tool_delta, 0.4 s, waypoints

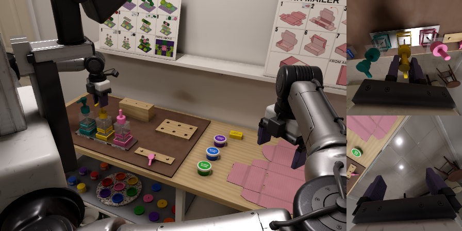R 261 401 528, 0 100 0, 50 0 -87, 94. L -296 536 1020, 0 100 1, 74 0 -68, 25. Base. Camera 728, 0 51 86, 100 -1 0

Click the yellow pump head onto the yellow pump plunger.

R500500500 L498501513500499500475 B500500500
